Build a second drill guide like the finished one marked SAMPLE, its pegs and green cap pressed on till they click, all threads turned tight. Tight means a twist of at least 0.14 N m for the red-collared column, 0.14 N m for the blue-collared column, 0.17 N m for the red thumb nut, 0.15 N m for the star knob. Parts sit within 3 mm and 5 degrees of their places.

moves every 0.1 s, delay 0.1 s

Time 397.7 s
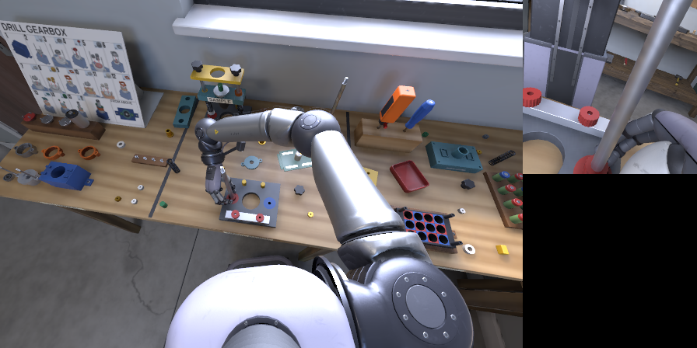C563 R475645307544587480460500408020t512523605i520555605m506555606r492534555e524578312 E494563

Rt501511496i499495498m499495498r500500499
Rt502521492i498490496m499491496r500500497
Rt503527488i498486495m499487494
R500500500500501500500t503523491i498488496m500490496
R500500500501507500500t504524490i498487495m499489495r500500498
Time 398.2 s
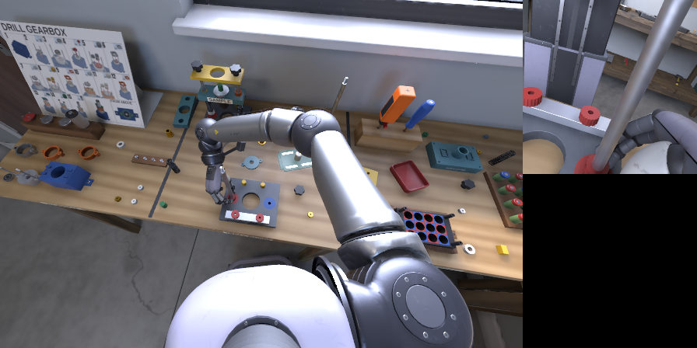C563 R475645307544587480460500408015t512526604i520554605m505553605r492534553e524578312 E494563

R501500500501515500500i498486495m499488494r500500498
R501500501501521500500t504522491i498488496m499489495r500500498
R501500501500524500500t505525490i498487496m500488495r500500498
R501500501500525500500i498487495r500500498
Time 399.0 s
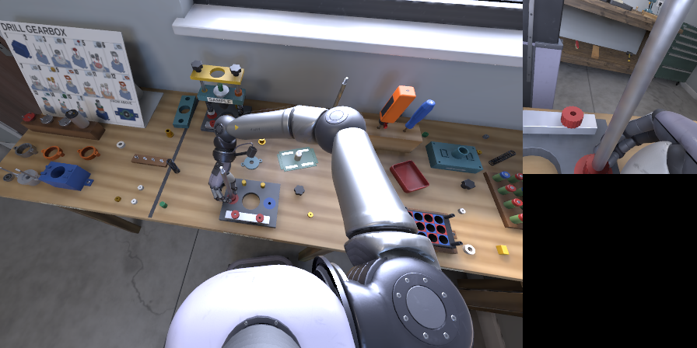C563 R475645307533588465427500431014t511527604i521553605m506553605r492535548e537577313 E494563

Rt504518493i497490497m499491496r500501499
Rt504517494
hold
Rt504517494m499492497
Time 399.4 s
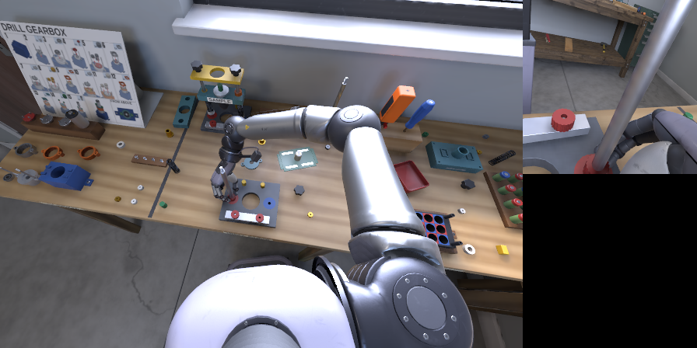C563 R475645307527588461418500443015t512526604i520554605m506553605r492536547e542576313 E494563

Rt504520492i499489496m499490496
R499500499500502500500t505524490i498487495m499489495
R500500500500509500500t505525490i498486495m499488495
R500500500500517500500
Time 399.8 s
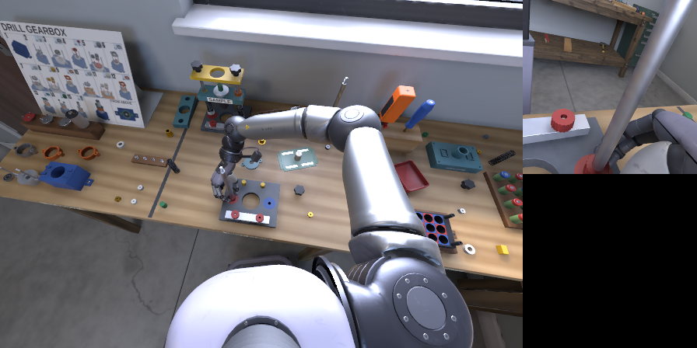C563 R475645307527588460417500444015t512526604i520554605m506553605r492536547e542576313 E494563

R501500500500522500500t505525489
R501500500500523500500
R500500500500517500500t505522491i499488496m500490496
Rt505524490i498487495m500489495
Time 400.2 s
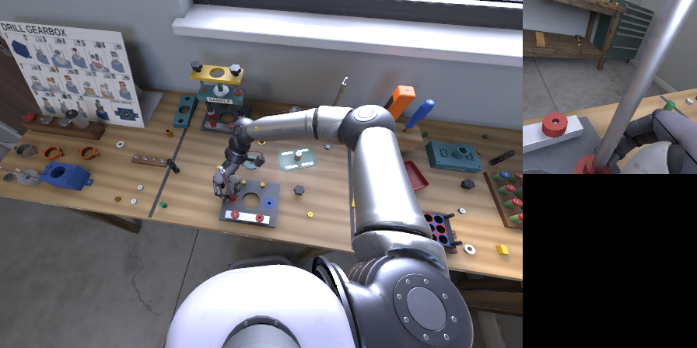C563 R475645307518588456408500461014t512526604i520554605m505553605r492536547e548576313 E494563

Rt505525489
R499500499500502499500t505523491i498488496
Rt505525489i498487495
hold
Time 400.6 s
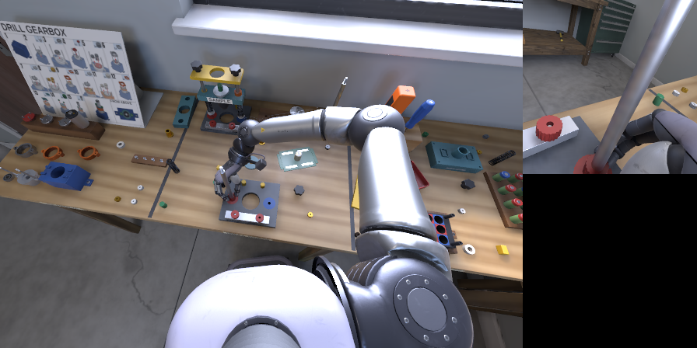C563 R475645307515588454405500469015t512526604i520554605m506553605r492536547e551575312 E494563

hold
Rt504519493i499490497m499491496
Rt501507498i500496499m500497499
Rt500499500i500501500m500501500
Rt500498500i499502500m500502500
Rt500497500i499503500m500504500
Rt500497500i500504500m500505500
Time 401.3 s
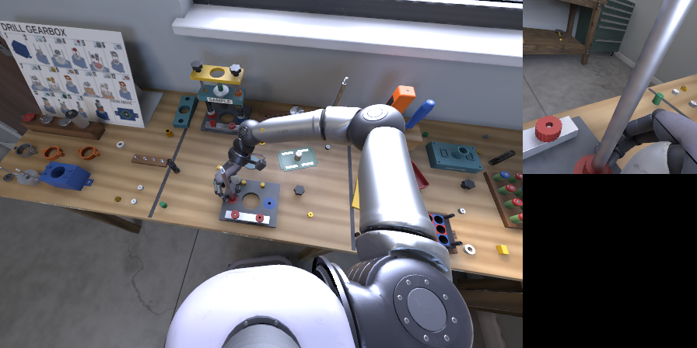C563 R475645307515588454405500470018t511524604i520555605m506554605r492536547e551575312 E494563

Rt500497500
Ri500501500m500504501
R499500499500499500500
R499500499500492500500m500503501
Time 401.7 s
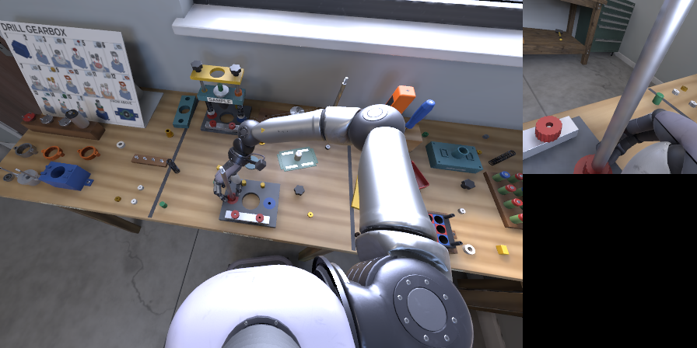C563 R475646307515588454405500470025t511521604i520559605m506558604r492536547e551575312 E494563

R498500499500484500500
R498500499500478500500
R497500498500476500500
R497500498500475500500
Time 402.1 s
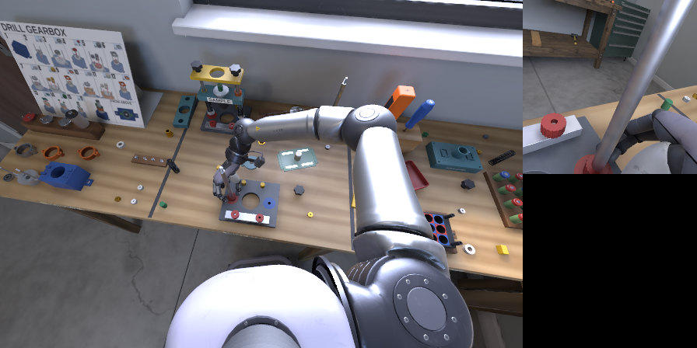C563 R475645307520588456409500458026t511520604i520558605m506559605r492536547e547576313 E494563

R498500498500475500500
R498500498500475500500
R498500498500475500500m501501501
R498500497500475500500
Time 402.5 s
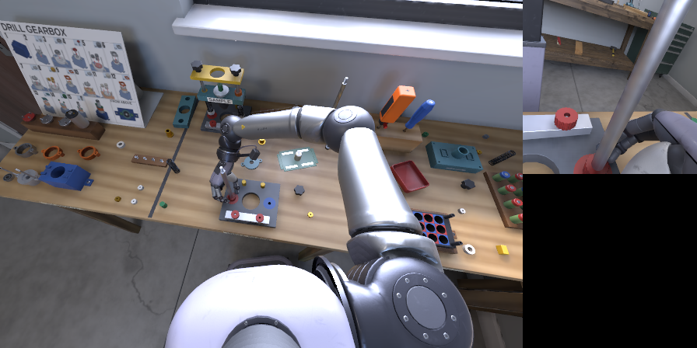C563 R475645307531588463424500435026t511520604i520558605m506559605r492536547e538577313 E494563

R498500497501474499500
R498500497501474499500m500501500
R499500498500475499500
R499500498500481500500m500501500
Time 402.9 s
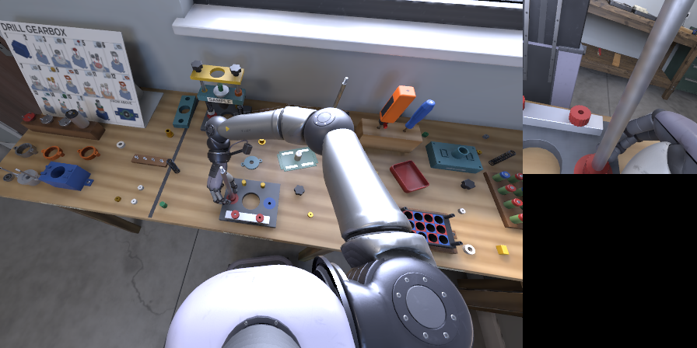C563 R475645307540588474445500416026t511520604i520558605m507559605r492536547e529578313 E494563

hold
hold
Rm499500500
hold
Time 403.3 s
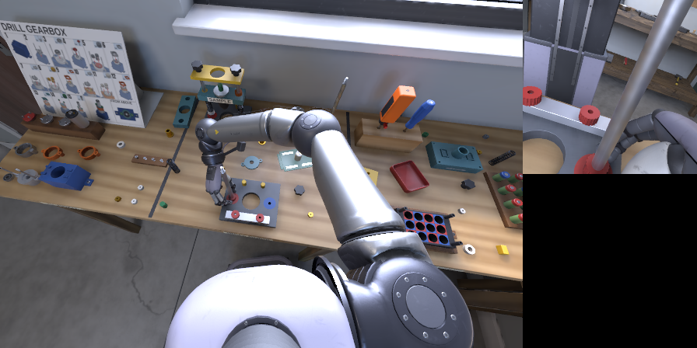C563 R475646307544588480460500408026t511520604i520558605m507559605r492536547e524578312 E494563

hold
Rt501504500i500496500m499494500r500498509
Rm499491500
Ri500496500m499496500
Rt501503500i501500500m500496500
